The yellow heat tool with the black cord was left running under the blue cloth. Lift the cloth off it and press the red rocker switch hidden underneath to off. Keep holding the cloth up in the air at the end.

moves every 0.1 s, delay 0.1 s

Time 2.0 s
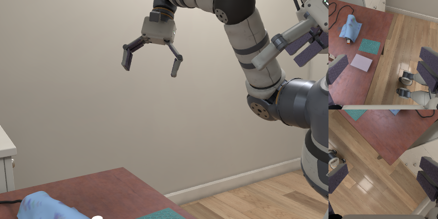C512 R489527491477590462404485522120e538487456 L544513396446568550566496575120e616513330

hold
R495502496501498501500
R488504490502496502493
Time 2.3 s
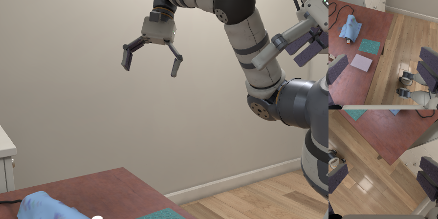C512 R489527490477590463403484521120e538487456 L544513396446568550566496575120e616513330

R476508481504492503500
R466511472506488505479
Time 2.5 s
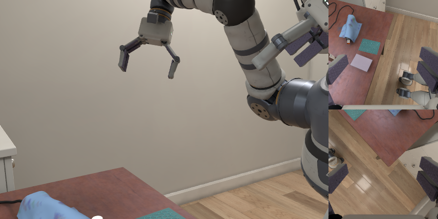C512 R485528487478590464403482516113e537489455 L544513396446568550566496575120e616513330

R461513466508485507500e490517484
R460513463508484508482e490518484
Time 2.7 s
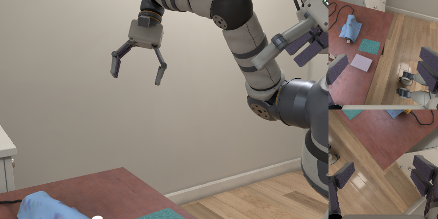C512 R477531481478591466403478505099e535492452 L544513396446568550566496575120e616513330

R461514461507485508500e491518485
R462514459507485508482e492517487
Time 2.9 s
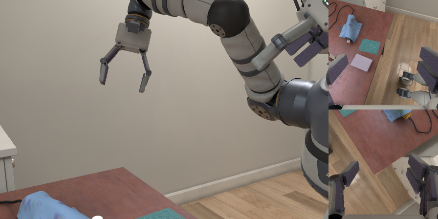C512 R470534474477592469404474494085e533495449 L544514396446568550566496575120e616513330

R465514457507485508500e493517486
R468514455507484508482e494517486
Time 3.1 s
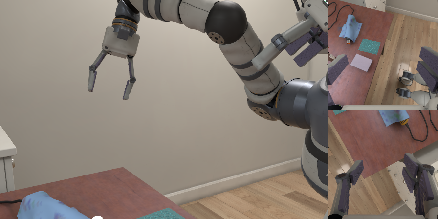C512 R464536467477593470405471485071e532497448 L544514396446568550566496575120e616513330

R472514453507484508500
R475514451507485508500
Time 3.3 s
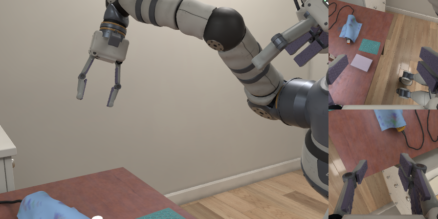C512 R458538459476593473409468474056e531500445 L544513396446568550566497575120e616513330

R483511461506489506500
R492505479503494504500e503500497
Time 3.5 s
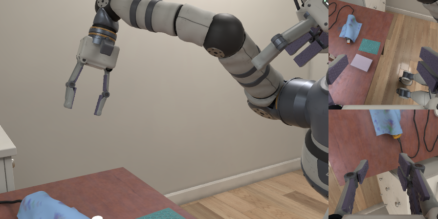C512 R453542448474593476414466462056e530505442 L544514396446568550566496575120e616513330

R498501494500498502486e505491504
R497502488501496503500e506492502
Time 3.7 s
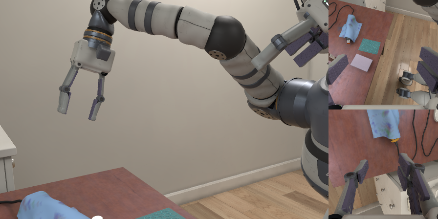C512 R452542446473593476415465460045e531503442 L544514396446568550566496575120e616513330

R493509469504491505493e505502494
R490519454507486506500e503511488
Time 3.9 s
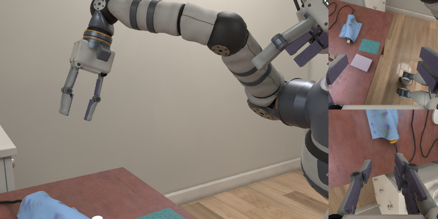C512 R451543441472593476418464455038e532503442 L544513396446568550566497575120e616513330

R489527452508485507500e503512488
R489535459507484507500e501509492
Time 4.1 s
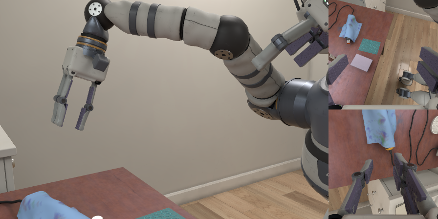C512 R449547434471593478423464447038e532504440 L544514396446568550566496575120e616513330

R489541467507485507500e500507495
R490546475506486507500e497506497
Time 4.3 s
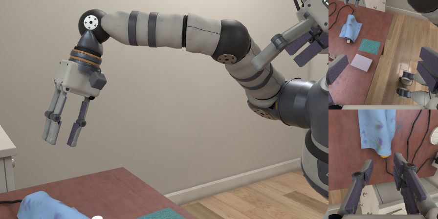C512 R447556425469593480433464435038e532507438 L544513396446568550566496575120e616513330

R491547483505489506500e495507498
R493540491503493504500e494505501
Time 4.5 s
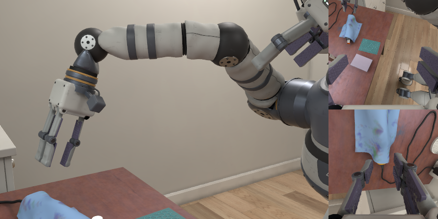C512 R445566421467593481440464429038e531509438 L544514396446568550566496575120e616513330

R495529496e493502504
R497517498e495500504
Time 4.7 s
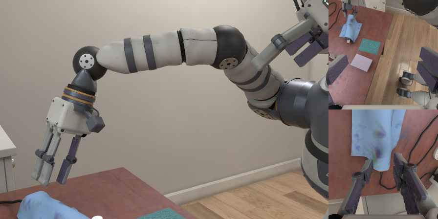C512 R444571420466592482442464427038e530509438 L544514396446568550566496575120e616513330

hold
hold
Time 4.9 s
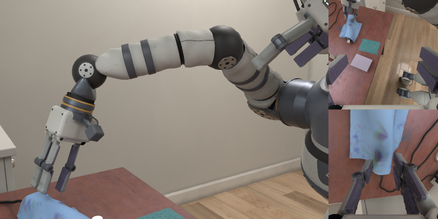C512 R443574420466592482442464427038e529509439 L544513396446568550566496575120e616513330

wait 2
R500501500
R500503501500499500500
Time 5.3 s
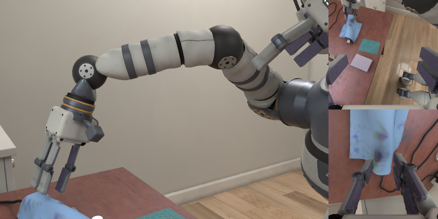C512 R443574420466592481442464427038e529509439 L544513396446568550566496575120e616513330

R500505501
R500506501
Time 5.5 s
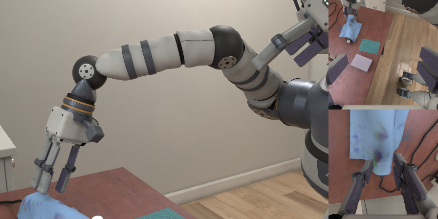C512 R443574420466592481442464427038e529509439 L544513396446568550566496575120e616513330

R501507501
R500507500501500500500e498499502
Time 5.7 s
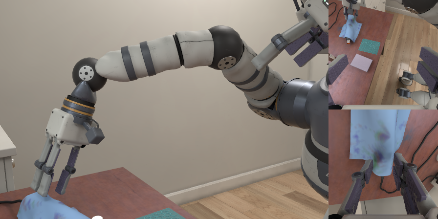C512 R443576420466592481443464426038e529510439 L544513396446568550566496575120e616513330

R499506499
R497505499
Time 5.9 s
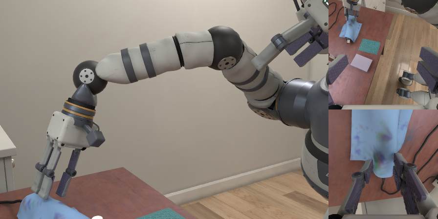C512 R444577420466592481443464426038e529510439 L544513396446568550566496575120e616513330

R498506500
R498506499
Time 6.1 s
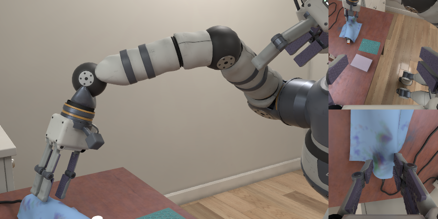C512 R443578420466592482443465426038e528510440 L544513396446568550566496575120e616513330

R498505499
R497506498
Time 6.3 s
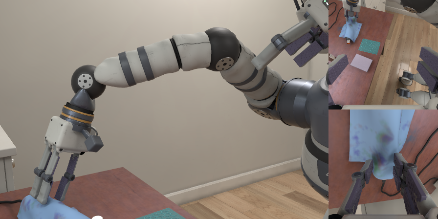C512 R443579420466592482443465426038e527511440 L544513396446568550566496575120e616513330

R497506499
R498506499
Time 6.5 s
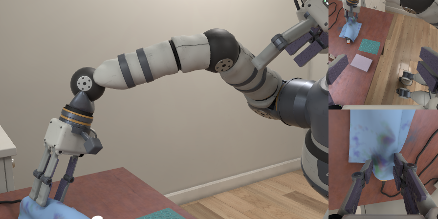C512 R442580420466592482443465426038e527511440 L544513396446568550566496575120e616513330

R498506499
R500500500
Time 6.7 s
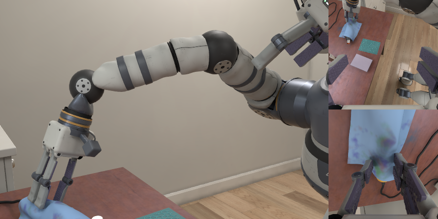C512 R442581419466592482443464426039e526512440 L544513396446568550566496575120e616513330

hold
hold
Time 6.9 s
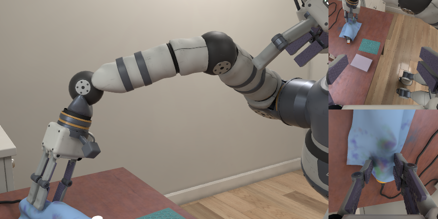C512 R441581419466592482443464426039e526512440 L544513396446568550566496575120e616513330

hold
hold
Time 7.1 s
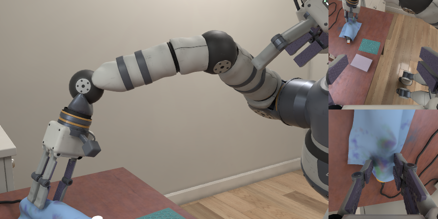C512 R442581419466592482443464426039e526512440 L544513396446568550566496575120e616513330

hold
R501500500500500500494
hold
R501500500500500500490
